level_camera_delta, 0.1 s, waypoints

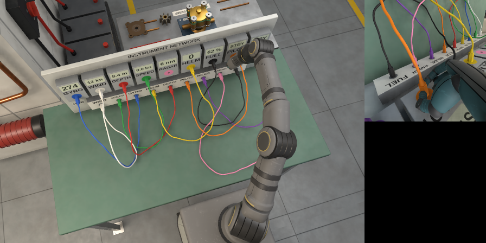R 199 1001 652, 18 71 68, -82 50 -29, 3, tips 12 27 91, 16 47 93, 5 37 53. Base. Camera 1181, -1 93 37, 100 1 0

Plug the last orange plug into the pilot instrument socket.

R497499513500500500497t505526482i505476480m500500499 B500500500
